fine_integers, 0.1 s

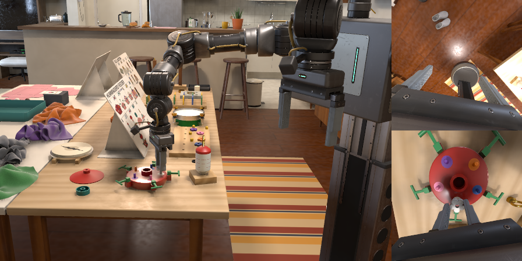R 541 -335 63, -1 0 -100, -15 -99 0, 32. L 544 295 369, 0 0 -100, 0 -100 0, 110. Base. Camera 1104 793 597, -50 -81 -31, -85 52 2
54115,-33499,6300,-31315,2350,84,3245,54379,29501,36940,31409,2,-13,11000,0,0,0

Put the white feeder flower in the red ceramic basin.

54019,-33480,5852,-31324,2352,85,18,54372,29520,36951,31406,-1,-17,11000,-7,-3,4
